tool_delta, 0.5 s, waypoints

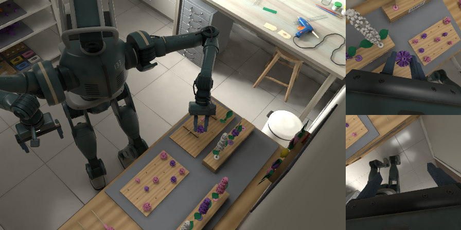R -374 984 553, 0 100 0, -86 0 -52, 110. L 215 1143 740, 3 85 -53, -100 0 -6, 33. Base. Camera 1369, 7 82 58, 100 -8 0

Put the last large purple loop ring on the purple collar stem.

R500500500 L476355420500500500498 B500500500
